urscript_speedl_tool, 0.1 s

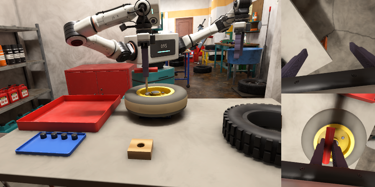R 15 148 783, 0 100 1, 8 -1 100, 21. L 527 119 1014, 0 100 0, 55 0 83, 128. Base. Camera 1197, -2 29 96, 100 6 0

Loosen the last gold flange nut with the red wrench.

speedl(in_tool([0.000, 0.000, 0.000, -0.01, 0.00, -2.24]), a=5) # right
rq_move(255) # right
speedl(in_tool([0.000, 0.000, 0.000, 0.00, 0.00, 0.00]), a=5) # left
rq_move(0) # left
set_base([0.000, 0.000, 0.00])
